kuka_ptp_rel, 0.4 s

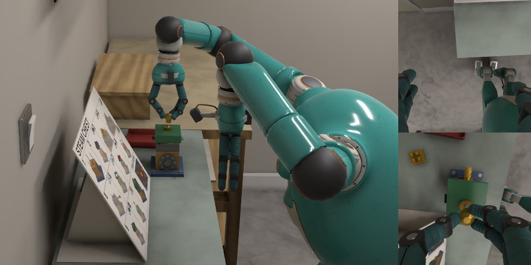R joints 130 67 -68 101 112 -105 -127, 479 -152 168, -1 -1 -100, -97 -25 1, 11, tips 0 -14 145, 12 13 146, -12 16 146. L joints 142 106 -67 125 -48 113 -30, 316 309 220, 0 -1 -100, 0 -100 1, 126, tips 0 75 145, 12 -74 147, -12 -74 147. Torso joints 353. Camera 350 1574 792, 2 -93 -36, -100 -4 4

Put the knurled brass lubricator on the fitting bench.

R: PTP_REL {A1 3.56, A2 -3.70, A3 -3.37, A4 5.03, A5 2.84, A6 4.81, A7 29.78}
R: GRIP(0.0)
L: PTP_REL {A1 0.06, A2 -0.02, A3 0.04, A4 -0.05, A5 0.04, A6 0.07, A7 0.02}
